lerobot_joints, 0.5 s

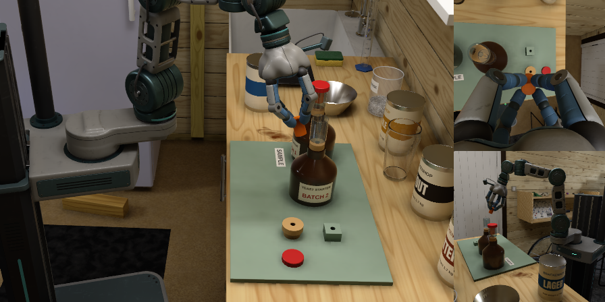R joints 0 53 1 87 2 69 95, 481 -346 280, 24 -33 -91, -86 -51 -4, 19, tips 0 -19 157, 17 0 158, 0 20 157, -22 0 157. Torso joints 595. Base. Camera 31 -1419 938, 22 81 -55, 97 -25 3
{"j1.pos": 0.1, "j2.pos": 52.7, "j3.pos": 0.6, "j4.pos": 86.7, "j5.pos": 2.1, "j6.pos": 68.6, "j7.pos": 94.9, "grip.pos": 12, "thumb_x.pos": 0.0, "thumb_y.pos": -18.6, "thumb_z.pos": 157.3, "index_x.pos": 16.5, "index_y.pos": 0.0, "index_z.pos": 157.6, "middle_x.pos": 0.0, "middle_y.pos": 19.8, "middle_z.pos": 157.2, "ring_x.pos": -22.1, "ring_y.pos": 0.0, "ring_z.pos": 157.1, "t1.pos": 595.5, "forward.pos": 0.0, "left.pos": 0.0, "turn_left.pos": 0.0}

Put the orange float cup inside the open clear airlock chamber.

{"j1.pos": 0.9, "j2.pos": 44.8, "j3.pos": 6.6, "j4.pos": 74.9, "j5.pos": 2.3, "j6.pos": 80.4, "j7.pos": 101.6, "grip.pos": 3, "thumb_x.pos": 0.0, "thumb_y.pos": -11.5, "thumb_z.pos": 154.3, "index_x.pos": 5.7, "index_y.pos": 0.0, "index_z.pos": 152.0, "middle_x.pos": 0.0, "middle_y.pos": 8.9, "middle_z.pos": 152.1, "ring_x.pos": -12.1, "ring_y.pos": 0.0, "ring_z.pos": 152.4, "t1.pos": 595.5, "forward.pos": 0.0, "left.pos": 0.0, "turn_left.pos": 0.0}
